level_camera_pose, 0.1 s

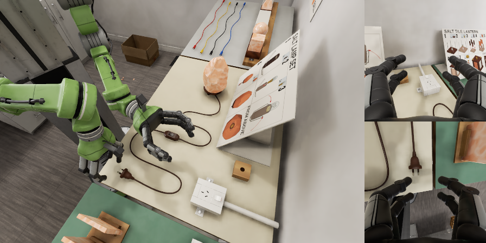R -254 506 196, -9 98 -19, -41 -21 -89, 50, tips 19 -33 146, 18 33 147, -18 34 147, -18 -33 147. L -24 398 216, 77 3 -64, -64 0 -77, 83, tips 18 54 147, 18 -46 147, -18 -46 146, -18 46 146. Base. Camera 590, -3 82 58, 100 4 0
R437626299491598481459479411050t500500500i500500500m500500500r500500500 L494600304577503436436500423083t500500500i500500500m500500500r500500500 B500500500

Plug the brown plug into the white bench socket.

R439627302491598481459479411050 L503599303578501437437500422073t500491500i500502500m500503500r500497500
